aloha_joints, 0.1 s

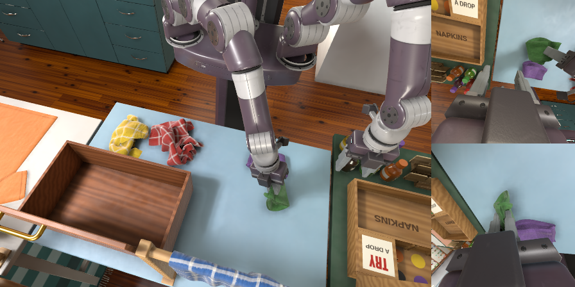R joints -43 61 9 74 33 22 26, 435 217 905, 7 34 -94, -20 -92 -35, 12. L joints 31 39 -17 120 0 37 -30, 394 387 1054, 1 0 -100, 0 -100 0, 56. Torso joints 793. Base. Camera 802 121 1657, -53 -14 -84, -27 96 1
[0.534, 0.683, -0.295, 2.102, 0.000, 0.641, -0.530, 0.60, -0.743, 1.060, 0.165, 1.296, 0.574, 0.384, 0.446, 0.13, 0.793, 0.000, 0.000, 0.000]

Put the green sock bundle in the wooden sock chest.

[0.534, 0.683, -0.295, 2.102, 0.000, 0.641, -0.530, 0.60, -0.743, 1.058, 0.158, 1.298, 0.557, 0.392, 0.464, 0.09, 0.793, 0.000, 0.000, 0.000]
